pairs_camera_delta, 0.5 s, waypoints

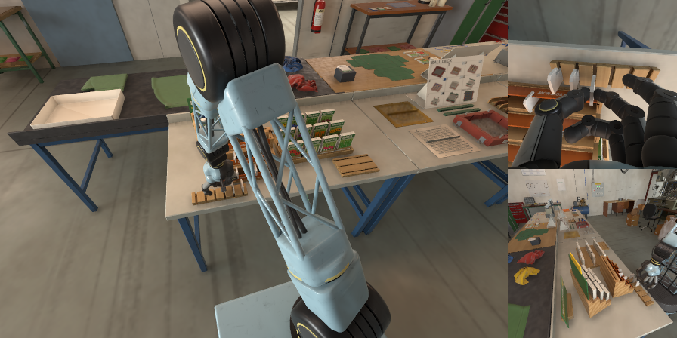R -134 61 992, 0 48 88, -97 19 -11, 2, tips 0 -14 176, 30 60 178, 0 11 175, -30 -25 119. Base. Camera 859, 0 -68 -73

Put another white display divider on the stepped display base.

position x=+41 y=-101 z=-24 rotation rx=-0.2 ry=+0.3 rz=-0.2 grip=-2 thumb thumb_x=+0 thumb_y=+5 thumb_z=-2 index index_x=+0 index_y=+0 index_z=+0 middle middle_x=+0 middle_y=-5 middle_z=-2 ring ring_x=+0 ring_y=+0 ring_z=+1 | base forward=+0 left=+0 turn_left=+0.0
